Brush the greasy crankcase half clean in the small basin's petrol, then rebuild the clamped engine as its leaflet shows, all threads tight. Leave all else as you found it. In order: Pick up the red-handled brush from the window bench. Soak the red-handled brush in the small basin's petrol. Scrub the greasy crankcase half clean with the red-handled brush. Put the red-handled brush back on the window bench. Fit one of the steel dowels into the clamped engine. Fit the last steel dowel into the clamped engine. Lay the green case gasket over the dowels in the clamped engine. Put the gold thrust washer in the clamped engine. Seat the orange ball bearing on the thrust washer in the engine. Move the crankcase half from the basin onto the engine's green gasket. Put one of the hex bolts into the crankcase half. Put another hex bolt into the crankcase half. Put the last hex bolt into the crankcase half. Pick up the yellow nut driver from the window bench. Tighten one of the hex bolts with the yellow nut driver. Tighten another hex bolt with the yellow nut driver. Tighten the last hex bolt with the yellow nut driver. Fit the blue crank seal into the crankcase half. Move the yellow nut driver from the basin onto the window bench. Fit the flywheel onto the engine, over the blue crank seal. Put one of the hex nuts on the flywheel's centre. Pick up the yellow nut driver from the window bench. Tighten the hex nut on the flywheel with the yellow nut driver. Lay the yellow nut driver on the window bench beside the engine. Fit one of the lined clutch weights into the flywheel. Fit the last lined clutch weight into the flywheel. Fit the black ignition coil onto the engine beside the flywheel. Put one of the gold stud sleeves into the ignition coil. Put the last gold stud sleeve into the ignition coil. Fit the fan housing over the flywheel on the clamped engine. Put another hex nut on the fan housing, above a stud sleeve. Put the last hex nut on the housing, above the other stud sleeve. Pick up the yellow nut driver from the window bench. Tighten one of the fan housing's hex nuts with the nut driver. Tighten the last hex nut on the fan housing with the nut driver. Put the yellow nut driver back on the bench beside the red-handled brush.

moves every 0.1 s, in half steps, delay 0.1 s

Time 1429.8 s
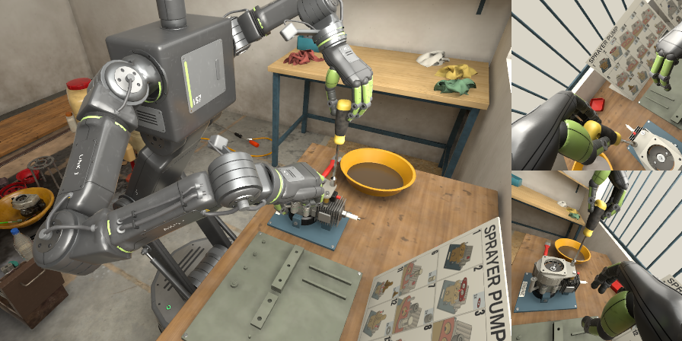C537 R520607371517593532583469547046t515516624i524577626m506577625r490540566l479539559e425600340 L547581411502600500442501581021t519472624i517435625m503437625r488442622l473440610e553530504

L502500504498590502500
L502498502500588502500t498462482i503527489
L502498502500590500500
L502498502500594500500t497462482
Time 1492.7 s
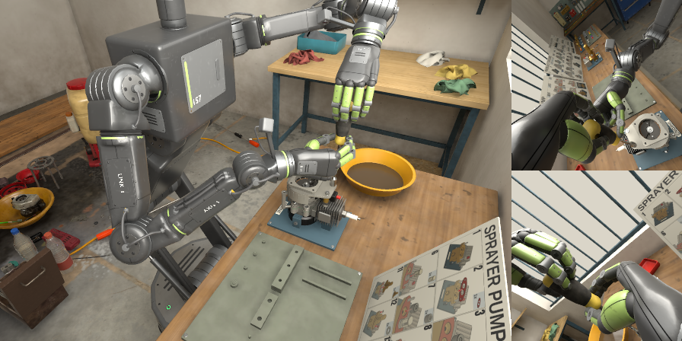C537 R547596409563499578578501437019t516530624i525564625m510565626r490543556l478542551e433635373 L547581412500600499545501589020t517470624i523435625m504434625r487439622l472438610e560550506

R504494504500528498500 L494496501500526500500
R504494504500524498500e509524573 L494496501500522500500
R504494502500516498500t504539481i496477490m495478488 L494496499500514500500i497519492m501514495
hold
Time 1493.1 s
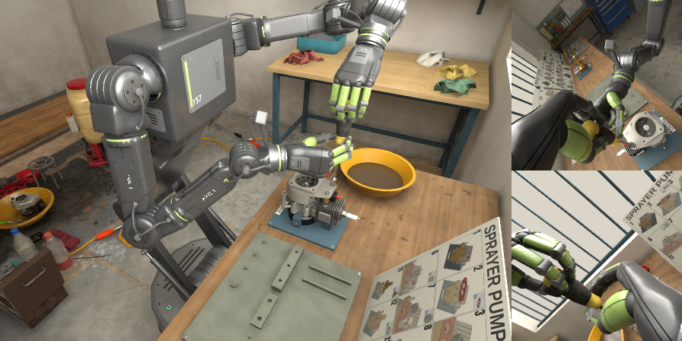C537 R547596409574498567567501426019t516531624i525565626m509565626r490543556l478542551e433642389 L547581412499600499558501581018t515469624i523439625m504433625r487439622l472438610e560553502

hold
hold
R504496502498500498500t505538482i496476490m502477488 L494496501500498500500
R504496500498494498500 L494496501500492500500
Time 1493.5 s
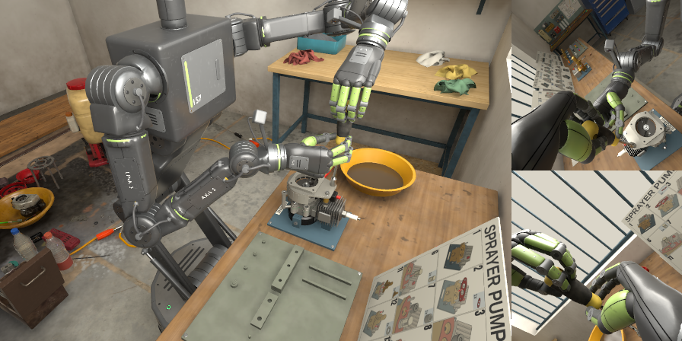C537 R547596409574498567567501426019t516531623i525565626m504565625r490543556l478542551e433642390 L547581412500600499559501581019t515469624i522438625m504433625r487439622l472438610e560553502

R504496500498492498500 L494496499502488500500
R502492500500490498500 L496496498502488500500
R502492502500490498500 L496496500500488500500t500464483m502516493
R502492502498492498500 L496496502500490498500
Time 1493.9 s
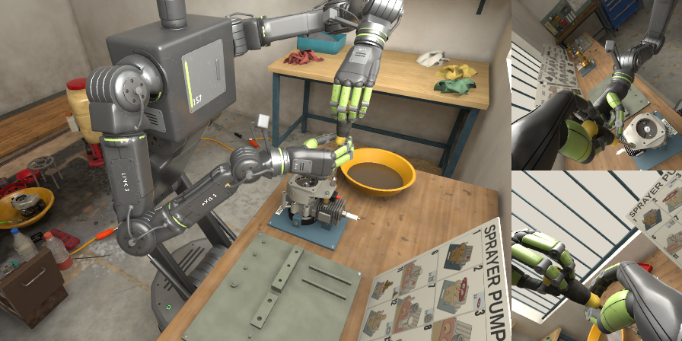C537 R547597409569498573573501431019t518530624i526565625m510565625r490543556l478542551e432639382 L547581412499600500551501586019t513469623i522439625m504432625r487439622l472438610e560552503

R502492504498496498500 L496496502500494498500
L496496500500498500500
R500492504500500498500
hold
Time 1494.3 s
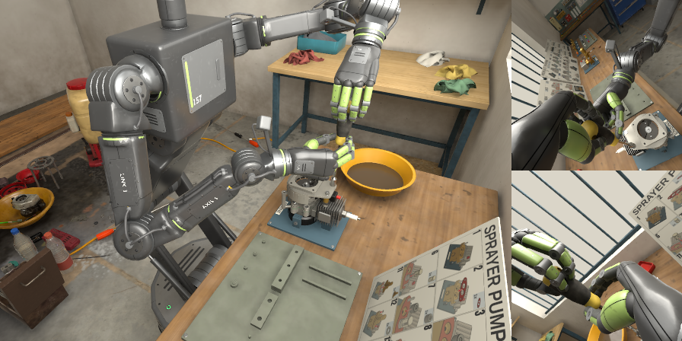C537 R547597409566499575575501434019t518530624i526564625m510565625r490543556l478542551e432638377 L547581412499600499548501588019t513469623i522439624m505432625r487439622l472438610e560552505

hold
Lt501472489i498514495m501512496
L498496500500498498500t500490498i499505499m500504499
L498496500500490498500t500501500i500499500m500499500r500499500l500499500e498488504
L500498500500480500500t500502500i500497500m500497500r500496500l500496500
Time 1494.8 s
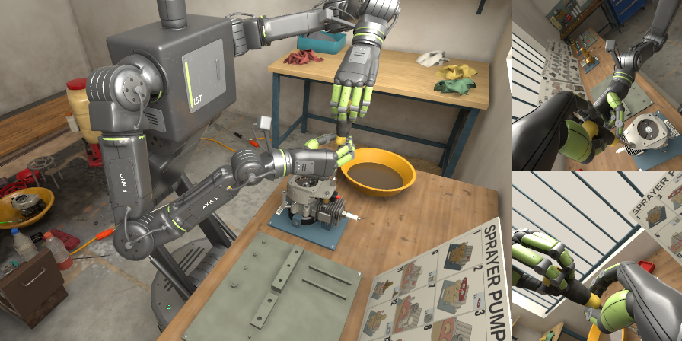C537 R547597409566499575575501434020t518530624i526564625m510565625r490543556l478542551e432637377 L547581412500600499546501589021t513471624i522438625m504432625r487439622l472438610e560551505

R500492504 L502500500500476500500t500504499i500495500m500495500r500494500l500494500
L502500500500476500500t502514500i500484501m500487500r500484500l499485500
L502498500500484500500t502514500i499483500m500492500l500488500
Lt502509500i499491500m500498500r500492499l501491499
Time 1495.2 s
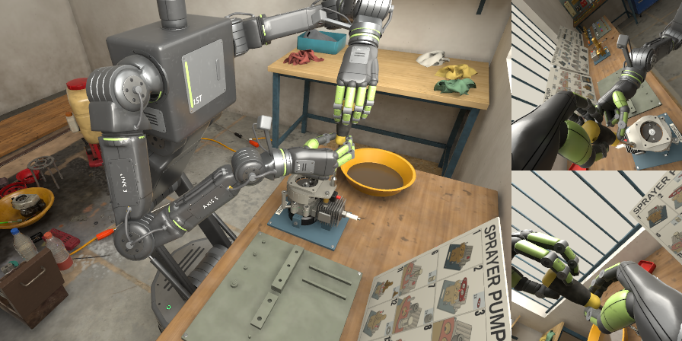C537 R547596409566499575575501434020t517530624i526564625m510565625r490543556l478542551e433638377 L547581411500600499532501595042t513481624i522427626m504422626r487426622l472426610e560549507

Rt504540481 L498498502t501501500i499499500
Ll500498500
Lt500493501i500505500m500505500r500505500l500505500
Lt500495501i500505500m500505500
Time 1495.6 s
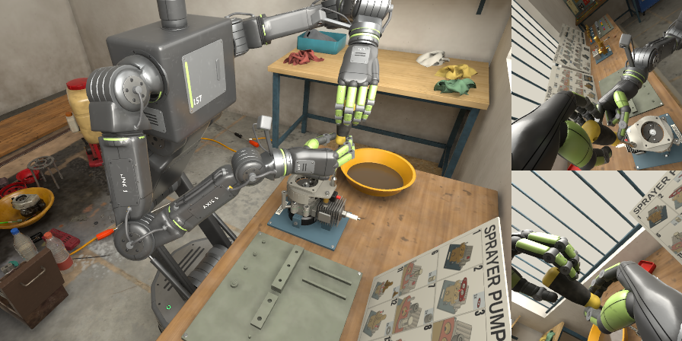C537 R547596409566498575575501434020t517530624i526564625m510565625r490543556l478542551e433638377 L548581411500600499531501595047t515485624i521423625m504423626r487422621l472420609e560549508

L500498504t500495500i500505500m500505500r500505500l500505500
Lt500495500i500505500m500505500r500505500l500505500
L498498502t500495500i500505500m500505500r500505500l500505500
Lt500496500i500505500m500505500r500505500l500505500
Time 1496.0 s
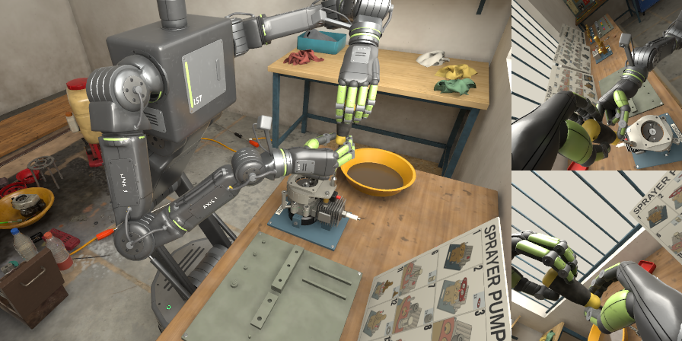C537 R547596409566498575575501434020t517530624i526564625m510565625r490543556l478542551e433638377 L548581412500600499531501595033t515477625i521430625m504430626r487430621l472428609e560549508

Lt500495500i500505500m500506500r500505500l500505500
Lt500495500i500503500m500501500r500505500l500505500
Rt505540481 Lt500499500i500501500m500501500r500506500l500505500
Lt501484495i499509497m500506497
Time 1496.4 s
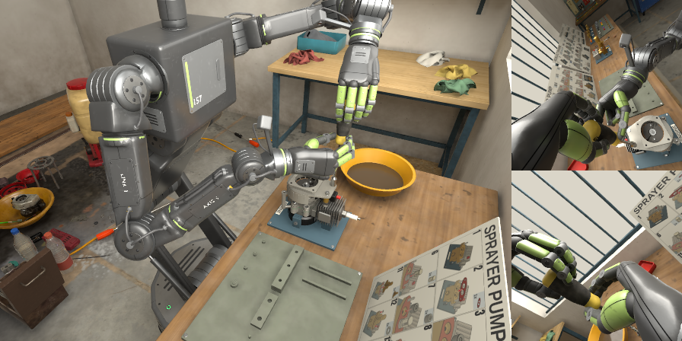C537 R547596409566498575575501434020t517530624i526564625m510564625r490543556l478542551e433638377 L548581412500600499531501595026t515474625i521433626m504433626r487436621l472435609e560549508

Lt503470488i499517494m500510496
Rt504531488i496483494m495481491 Lt503470488m500510496
Rt501511497i498494498m498494497 Li499517495m500511496l500501500
Rt500499500i500501500m501501500 Lt502473490m501512496
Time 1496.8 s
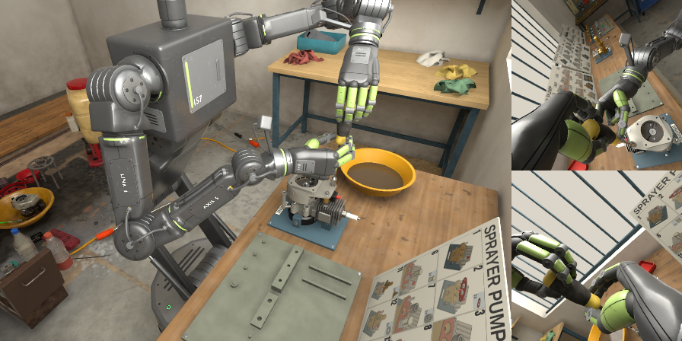C537 R547596409566498575575501434020t517529624i525564626m508565625r490543556l478542551e433638377 L548581412500600499531501595022t515470624i521434625m504433625r487440621l472437609e560549508

Rt501497500i501503500m503503500
Rt501496500i501505500m502505500
Rt500488500i500512500m500512500r500499502l501498502
Rt499490500i499510500m498509500r500498506l500499503
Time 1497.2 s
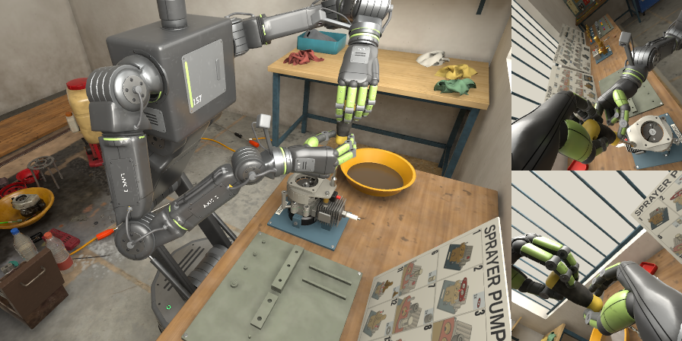C537 R547595409566498575575500434029t517525624i526569626m510570625r490543556l478542551e433638377 L548581412500600499531501595022t516471624i521434625m504433626r487440621l472438609e560549508

Rt498494500i498505500m497505500r500499504l501498506
Rm497500500
Rr500500502l500500503
R498500502500498500500l500500502
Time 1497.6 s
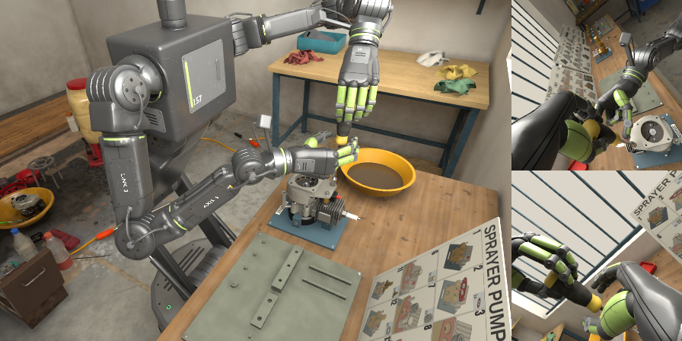C537 R547596409566498575575500434045t515517624i524577626m507577626r490541561l479539557e433638378 L548581412500600499530501595022t516471624i521434625m504433626r487440621l472438609e560549508

R500500502500486500500r500500502
R502500500498472500500r500500502
R502500496498466500500r500500502l501500501
R500500496500468500500e514394381
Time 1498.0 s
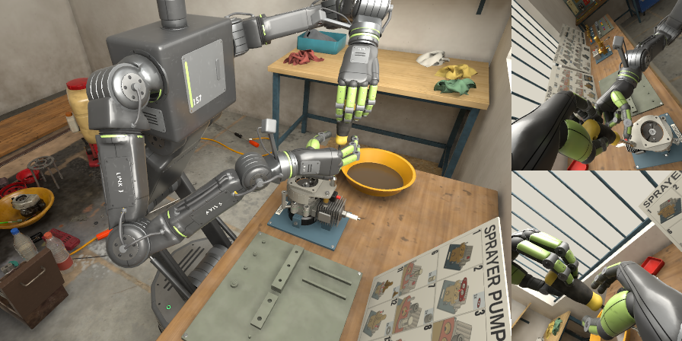C537 R548596410555498584584500445045t515517624i524577626m507576626r490541564l478539559e434632368 L548581412500600499530501595022t516471624i521434625m504433626r487440621l472438609e560549508

R500498500500474500500r500499501
R498498498500482500500r500499501
R502498498500490500500
R506496505500492500500e531408449
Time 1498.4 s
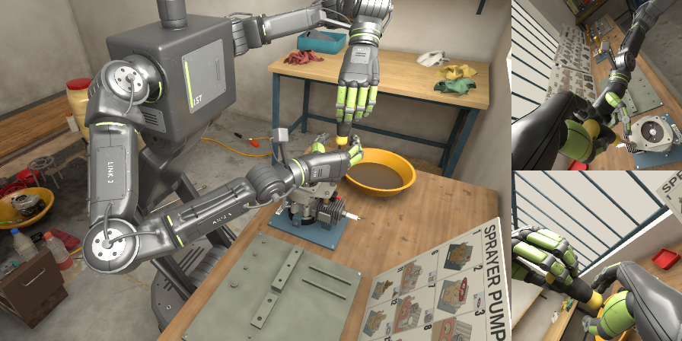C537 R548596410540498592592499460045t515517624i524577626m507576626r490540566l479539559e437611347 L548581411500600499530501595022t516471624i521434625m504433626r487440621l472438609e560549508

R502498502500490500500e540376446
R499500490500488500500e537370456
R501500486500484502500e543382474
R501498494498476502500e547404491
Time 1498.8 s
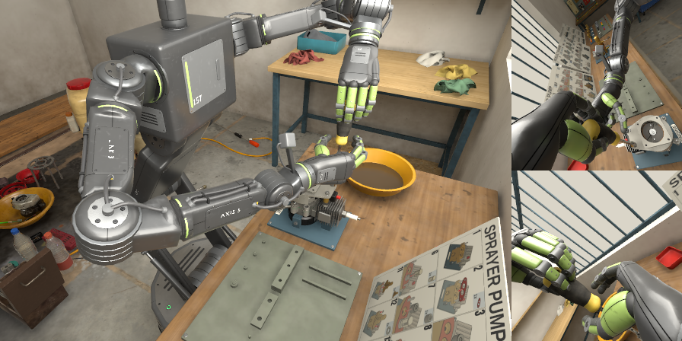C537 R548596409532497595595499468045t515517624i524577626m507576626r490540566l479539559e444588337 L548581411500600499530501595022t516471624i521434625m504433626r487440621l472438609e560549508

R502498502498472500500
R504498502500468500500 Lt501473489
R506498503500466500500
R506498503498468500500
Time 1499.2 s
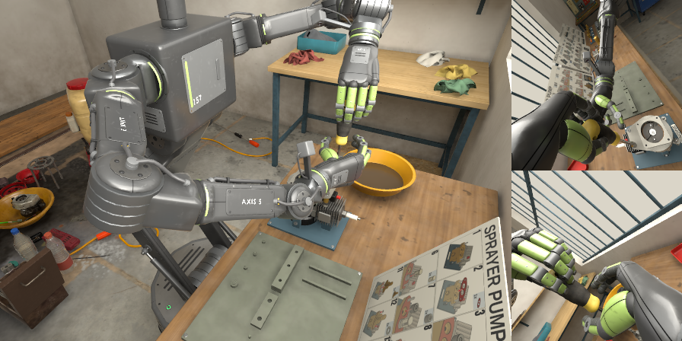C537 R548596409509498600600499491045t515517624i524577626m507576626r490540566l479539559e454571337 L548581411500600499530501595022t515471624i521434626m504433626r487440621l472438609e560549508

R506498503498468500500
R504498502500468500500
R504498504500468500500
R506496505500468500500
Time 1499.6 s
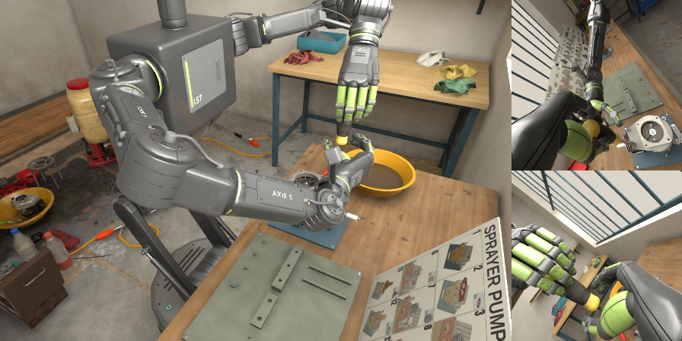C537 R549596409484498599599499516045t515517624i524577626m507576626r490540566l479539559e466565341 L548581411500600499530501595022t515471624i521434626m504433626r487440621l472438609e560549508

R504496504500478500500
hold
R496498502
Lt500473490i499517494
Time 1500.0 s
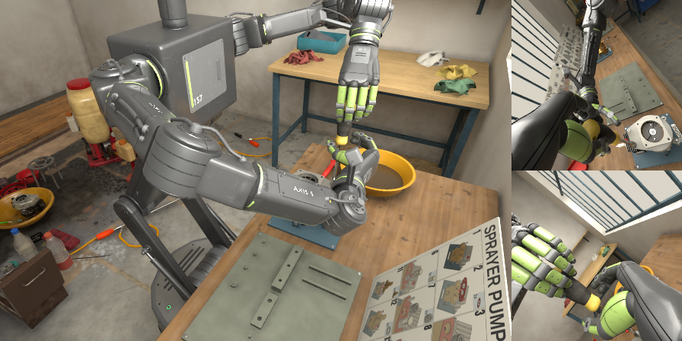C537 R549596409472499596596499528045t515517624i524577626m507576626r490540566l479539559e473565346 L548581412500600499530501595022t515471624i521434626m504433626r487440621l472438609e560549508

R498498500500500500500
hold
R500498504 Lt501467486i499520493m501514495
R499496508 Lt502463483i499522491m501515494
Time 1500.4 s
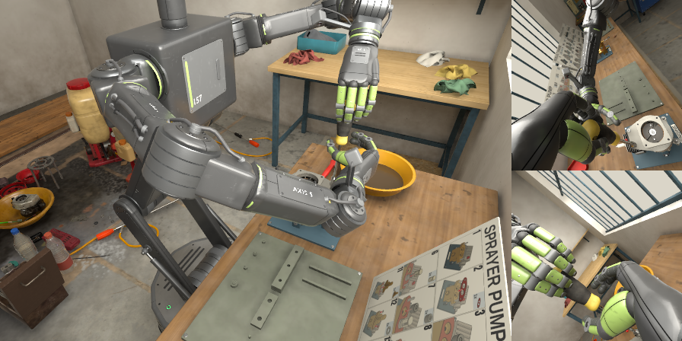C537 R549596409472499596596499528045t515517624i524577626m507576626r490540566l479539559e473565346 L548581412500600499530501595022t515471624i521434625m504433626r487440621l472438609e560549508

R499494510 Lt503462482i500523491
Li500523491
hold
Lm500516493
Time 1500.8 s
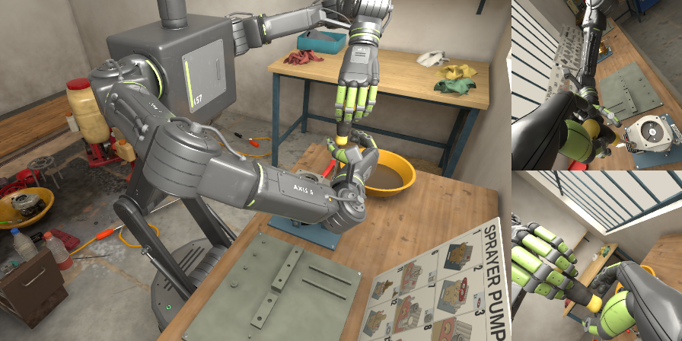C537 R549595410472499596596499528045t515517624i524577626m507576626r490540566l479539559e473564346 L548581412500600499530501595021t515470624i522435625m504433626r487440621l472438609e560549508

hold
Rt500505500i500494500m500494500
hold
Rt500505500i500494500m500494500
Rt500504500i500494500m500494500
Rt500504500i500494500m500494500
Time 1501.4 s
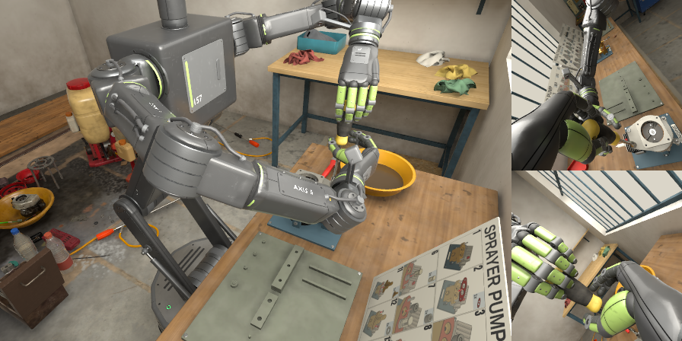C537 R549596410472499596596499528034t515521624i524571626m507570626r490540566l479539559e473564346 L548581412500600499530501595021t515470624i522435625m503433626r487440621l472438609e560549508

Rt500504500i500494500m500494500
Rt500504500i500494500m500499500
Rt500504500i500499499
Rt500504499i499495498m500496498
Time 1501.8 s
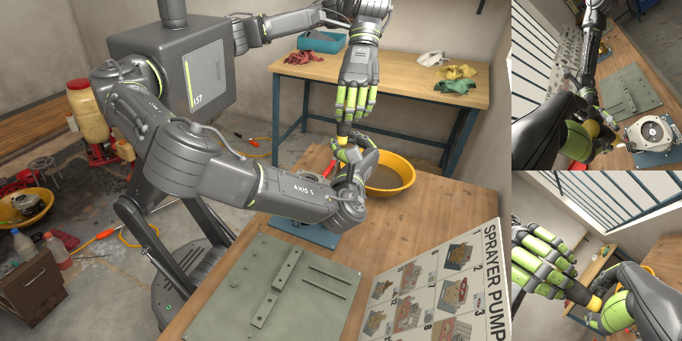C537 R549596410472499596596499528025t515525624i524565626m507566626r490540566l479539559e473564346 L548581412500600499530501595021t515470624i522435625m503433626r487440621l472438609e560549508

Rt501520494i498487496m499487495r500500498l500500498
Rt503534486i497480493m499481491r500500497
Rt505540481i496477491m499479490r500500497l501500497
Rr500500497
Ri497477491m497479490r500500497l501500498
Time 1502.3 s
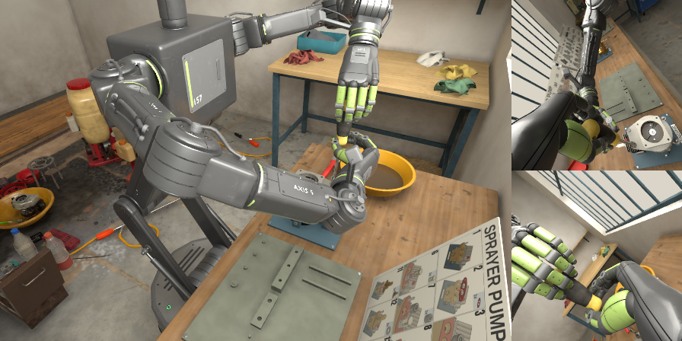C537 R549596410472499596596499528020t515528624i523563625m508563625r490540563l479539557e473564346 L548581412500600499530501595021t515470624i522435625m503433626r487440621l472438609e560549508

R496498504500504500500r500500497l500500498 L498496502500504498500
R494498503500516500500t505539481r500500497l500500498 L498496502500516498500
R492498501500528500500 L498496502500528500500
R490498501500536500500r500501498l500501498 L496496500500536500500
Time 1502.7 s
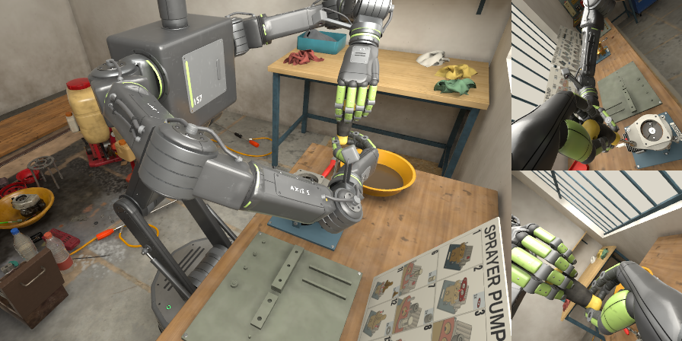C537 R549595410477498597597499523019t515529624i524563626m504563625r490540559l479539554e471564344 L548581412500600499535501594021t516470624i522435625m503433625r487440621l472438609e560549507

R492498503500538500500 L496496500500540500500t500463482
R494498503500536500500 L496496502500536500500
R496500504500532500500t504538482i496476489r500501499l500501499 L498496502500530500500e499504474
R498500504500526500500e467526489 L498496502500526500500t495463482i499523491
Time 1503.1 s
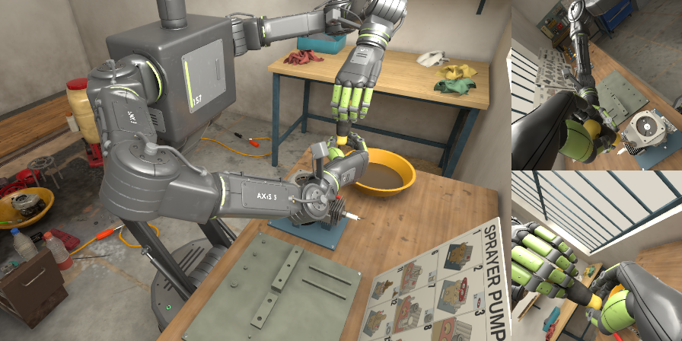C537 R548595410503498600600499497018t515530623i524564626m503564626r490541558l479540552e459568338 L548581412500600499558500581020t520470624i521435625m503436625r487440621l472438609e560553502

R500500504498518500500 L496496504500520500500
R502500504498510502500t504535483i497474489m502477488r499501499l500501499 Lt492463482i499524491m502512495
R504500502500506502500
Lt490463482
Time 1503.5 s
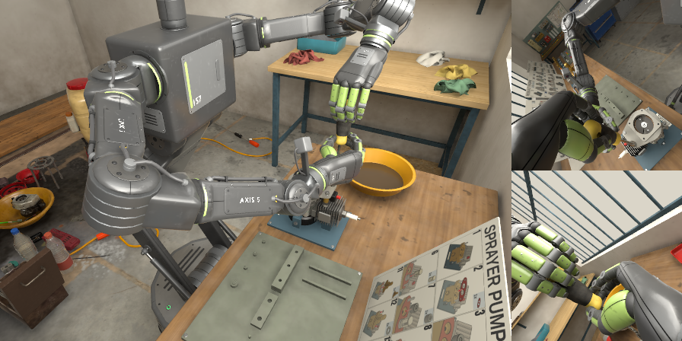C537 R548596410515499599599499485017t516531623i527564626m503563626r490542557l478541552e454571336 L548581412500600500568500573019t522470624i521435625m503437625r487440621l472438609e560553499

Rt498537483i487474488m502492496r500501499 L498496504
hold
Rt499532487i490475489r500501500 Lt489463482
R503488506t498513496i501488497m501496498 L496496504500490502500
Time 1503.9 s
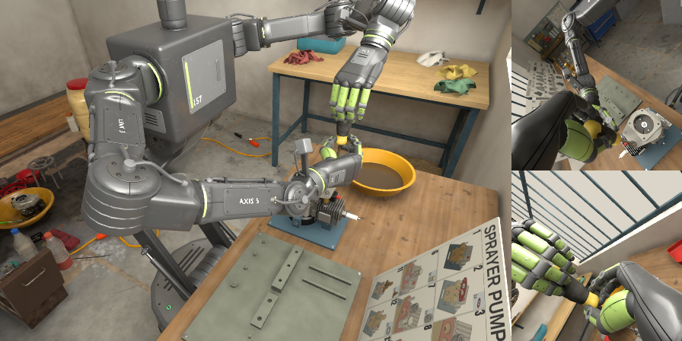C537 R548597410515499599599500485014t520531623i523565626m503555623r490543556l478542551e453571336 L548581412500600500568500573019t522470624i521435625m503437625r487440621l472438609e560553499

Rt500498500i510499500m500500499r500499500 L496496502500476500500
Rt500496500i510501500m499502500r500499500 L496496504500468500500
Rt499495500i504504500m499504500 L496496504500466500500e498482522
Rt497486500i500516498m499519501r500500503l500498503 L496496502500478500500t491463482i499523491
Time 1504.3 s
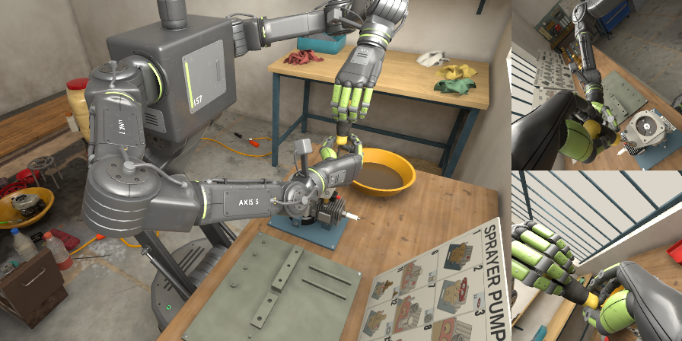C537 R548597410516499599599500484018t521528623i530565627m503555622r490542556l478542551e453572336 L548581412500600500555500584020t518470624i521435625m504435625r487440621l472438609e560552503

Rt496485501i498514499m501524503r500499503l500499503
Rt496493501i497507499m504521501r500498507l501498505 Lt493464482m502516493
Ri495500500m504506501r500499505l501500503
Rm502499500r500500504l500500503
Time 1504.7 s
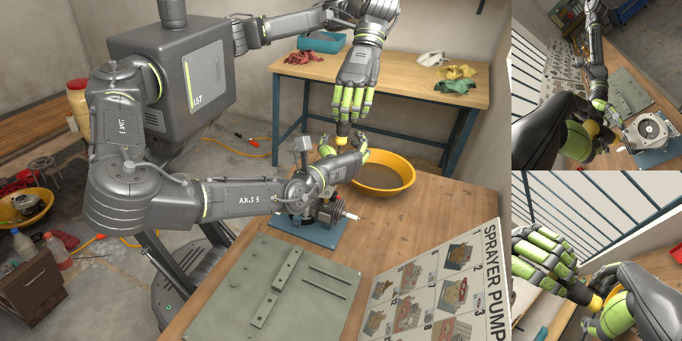C537 R549595410516498599599499484050t517514624i528579625m504579625r490541560l478540554e453572336 L548581412500600499546501589021t515470624i522435625m504433626r487440621l472438609e560550505

Rm501496501r500500502l500500502
Rt499501500i499499500r500500502
Rr500500502l500500501
R497498492l500500501
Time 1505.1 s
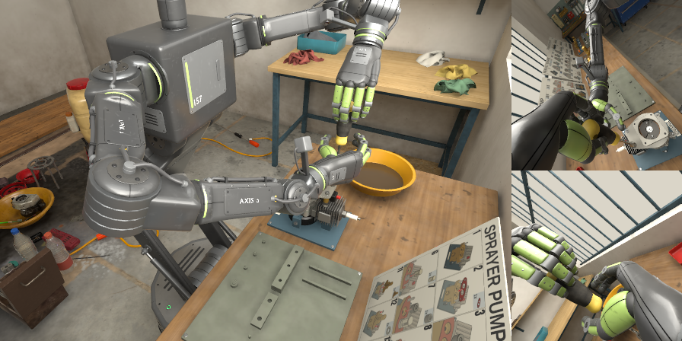C537 R549595410516498599599499484047t516516624i524578625m506577625r490540565l478540558e453572336 L548581411500600499546501589021t515470624i523435625m505433626r487440621l472438609e560550505

R493498471
R489498453
R486498444l501499501
R478496441500498500500
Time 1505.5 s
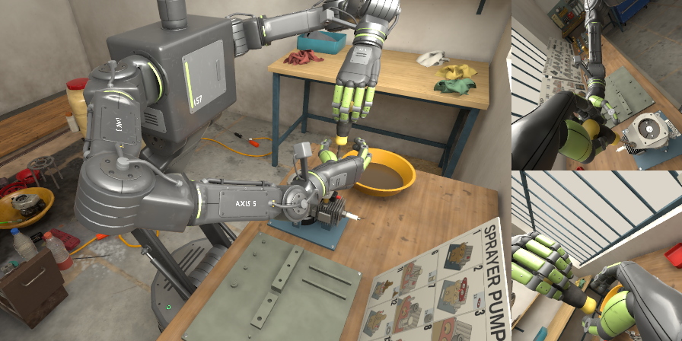C537 R548596404516498599599499484046t515516624i524577625m506577626r490540566l478540559e451570335 L548581412500600499546501589021t515470624i523435625m505433626r487440621l472438609e560550505

R458488441500492500500
R442482440500490500500
R434480439500488500500
R430480437500486498500
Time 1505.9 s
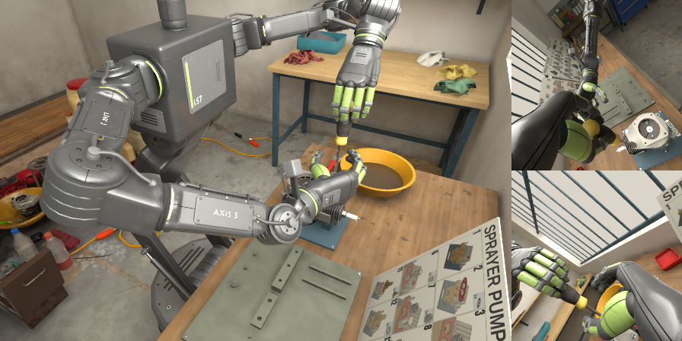C537 R539594390512498599599499488046t515516624i524577625m506577626r490540566l479539560e442564333 L548581411500600499546501589021t515470624i523435625m505433626r487440621l472438609e560550505

R432480437500486498500
R434480437500486500500e452498497
R434480437500486500500 Lt494464483
R432480437500486500500
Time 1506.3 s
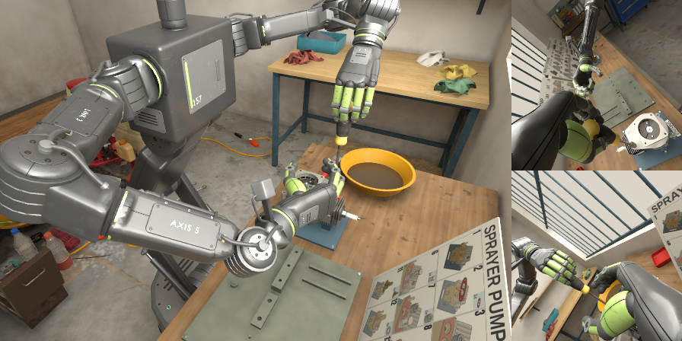C537 R524590376502499600600499498046t515516624i524577625m506577626r490540566l479539560e430561332 L548581411500600499545501589021t515470624i523435625m505433626r487440621l472438609e560550505

R432480439500486500500
R435480443500488498500
R447482452500490498500
R463486468500492500500e488508501
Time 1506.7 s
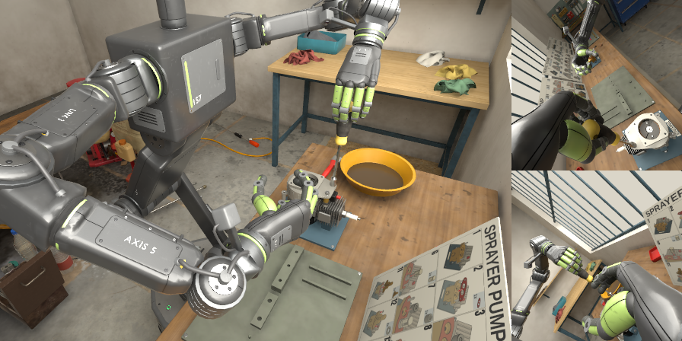C537 R509586361493499600600499507046t515516624i524577625m506577626r490540566l479539560e421561333 L547581411500600500546500589021t515470624i523435625m505433626r487440621l472438609e560550505

R483492486
hold
hold
hold
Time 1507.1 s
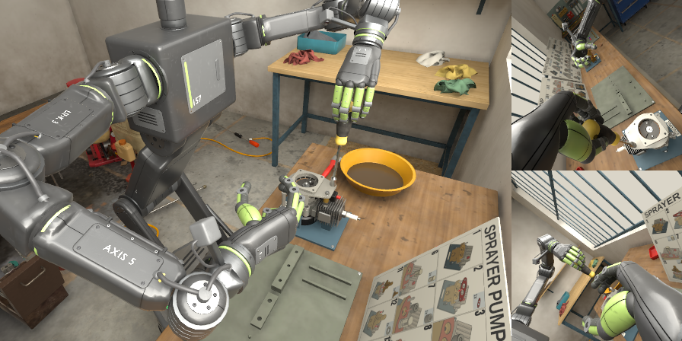C537 R503585356490499599599499510046t515516624i524577625m506577626r490540566l479539560e419562333 L548581411500600500546500589021t515470624i523435625m505433626r487440621l472438609e560550505

hold
hold
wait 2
Re502510498
Lt495464483m500516493
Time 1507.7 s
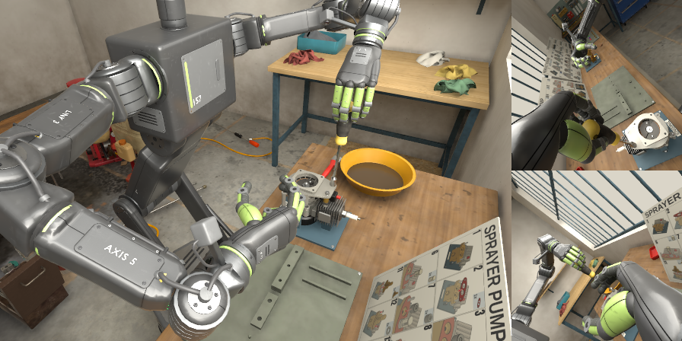C537 R504585357490499599599499510046t515516624i524577625m506577626r490540566l479539560e419562333 L548581411500600500546500589021t515470624i523435625m505433626r487440621l472438609e560550505

R498498504
hold
hold
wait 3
R501494506501502494500
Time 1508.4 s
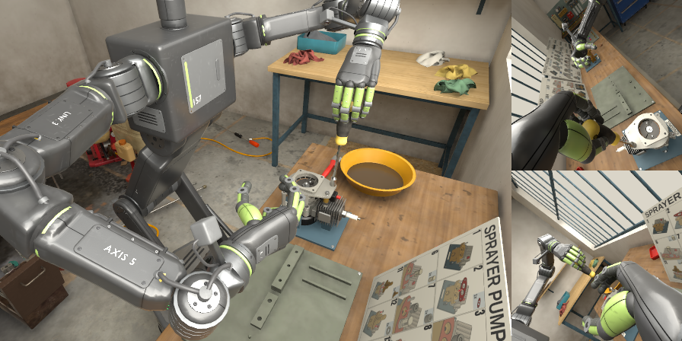C537 R504585357490499599599499510046t515516624i524577625m506577626r490540566l479539560e418563333 L548581411500600500546500589021t515470624i522435625m504433626r487440621l472438609e560550505

R505486511504508484500
R507476515505516472500e478518502
R508468517508526463500e467526505 Le501504494
R507460515508534461500e459524510
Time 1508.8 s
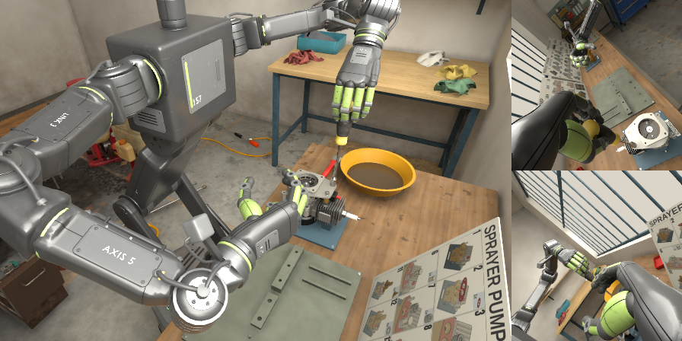C537 R505582358496497600599487504046t515516624i524577625m506577626r490540566l479539560e416565333 L548581411500600500546501589021t515470624i522435625m504433626r487440621l472438609e560550505

R505454511504540462500e454518513
R501454506499542466500e452514515
R498456504497542474500e452506517
R498464504496536481500e458500516
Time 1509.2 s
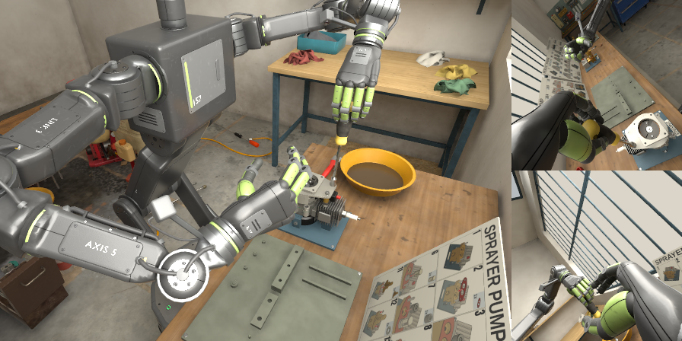C537 R507573360523491597588459475046t515516624i524577625m506577626r490540566l479539560e406569336 L548581411500600500546500589021t515470624i522435625m504433626r487440621l472438609e560551505

R497474506495528487500e471496511
R497482506495520493500e479494508
R498490504496510498500e489498505
hold
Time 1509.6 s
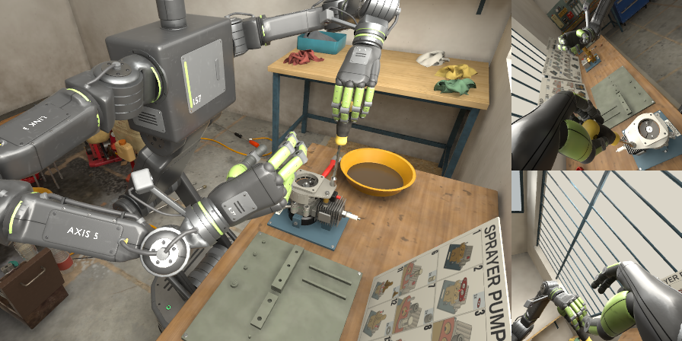C537 R508567360543491590576450458046t515516624i524577625m506577626r490540566l479539560e398569338 L548581411500600500546500589021t515470624i522435625m504433626r487440621l472438609e560551505

hold
hold
R500496502
R504494500500502500500
R512490497498508500500
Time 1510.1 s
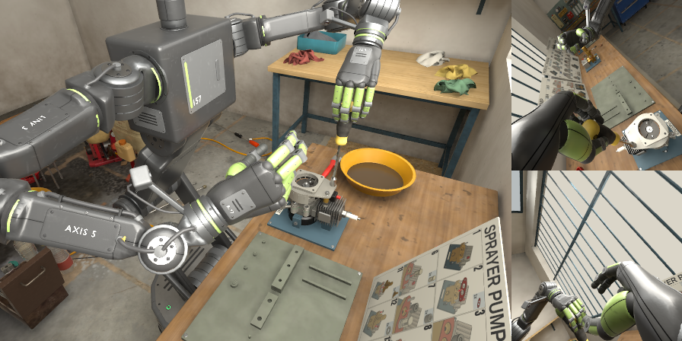C537 R508567359544491589575449457046t515516624i524577625m506577626r490540566l479539560e398569338 L548581411500600500546500589021t515470624i522435625m504433626r487440621l472438609e560551505

R523486490498514500500
R532484483498520500500
R541482476496526502500
R547482473496530504500
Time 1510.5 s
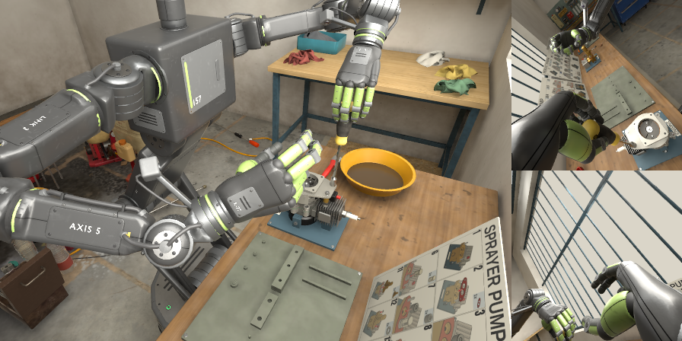C537 R514564356555492583569449449046t515516624i524577625m506577626r490540566l479539560e399569338 L548581411500600500546500589021t515470624i522435625m504433626r487440621l472438609e560551505

R549484469495532510500
R550486467496530516500
R547490469498528520500
R543498470499526526500e517510496 Lt496464483i497523490m501517492e500500498
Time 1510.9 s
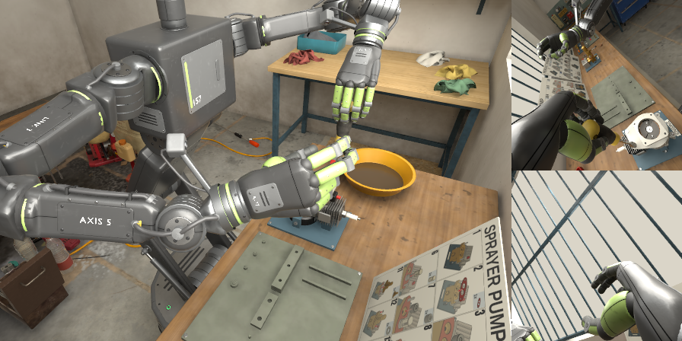C537 R526561347573500569560453436046t515516624i524577625m506577626r490540566l479539560e402569337 L548581411500600500546500589021t515470624i522435625m504433626r487440621l472438609e560551505

R537504476501522530500
R526510481504516535500
R515512489506510539500e514504497
R504514498508504539500e508506499 L500496504
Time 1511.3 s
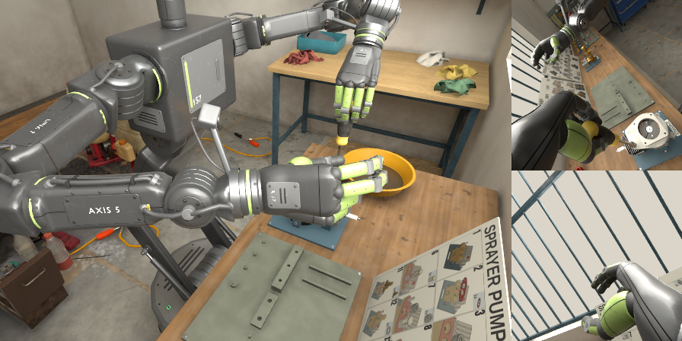C537 R534564342580517558560469426046t515516624i524577625m506577626r490540566l479539560e406571336 L548581411500600500546500589021t514470624i518435625m504434625r487440621l472438609e560551505

R495514514510496539500e512504497
R485512525512490539500e512502497
R476510534510484537500e506508499
R468506541509478533500e508506499
